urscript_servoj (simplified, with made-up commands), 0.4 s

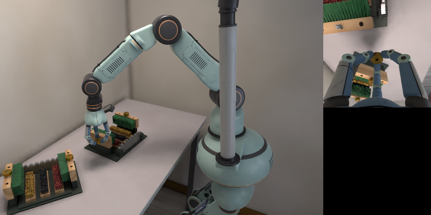R joints -35 32 93 -6 49 -100, 429 310 139, 1 0 -100, -76 65 0, 21, tips 0 -17 145, 15 9 145, -18 10 146. Torso joints 276. Base. Camera -184 966 714, 39 -81 -44, -90 -44 2
servoj([-0.6137, 0.5641, 1.6165, -0.1064, 0.8469, -1.7528])
rq_move(217)
set_thumb([0.000, -0.017, 0.145])
set_index([0.015, 0.009, 0.145])
set_middle([-0.018, 0.010, 0.146])
set_torso([0.276])
set_base([0.000, 0.000, 0.0000])

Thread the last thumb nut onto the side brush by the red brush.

servoj([-0.4957, 0.5457, 1.5581, -0.0882, 0.9111, -2.4415])
rq_move(218)
set_thumb([0.000, 0.010, 0.127])
set_index([-0.021, -0.009, 0.116])
set_middle([0.019, -0.012, 0.114])
